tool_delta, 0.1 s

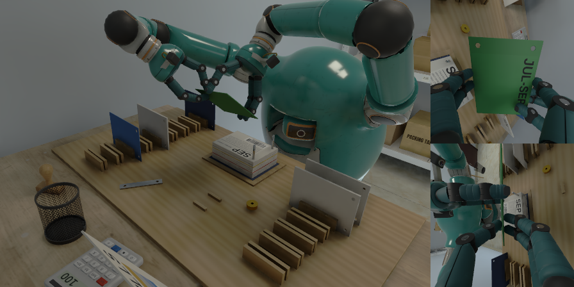R -20 282 781, 77 63 6, -51 68 -52, 1, tips 0 -9 145, 12 10 146, -12 9 147. L 39 294 750, -49 72 -50, -72 -65 -25, 100, tips 0 61 146, 12 -56 147, -12 -56 147. Base. Camera 512, 1 48 88, 100 -2 0

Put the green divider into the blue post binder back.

R499500490500500500508t500495500i500503500m500503500 L499498500501500500485t500485501i500512501m500512501
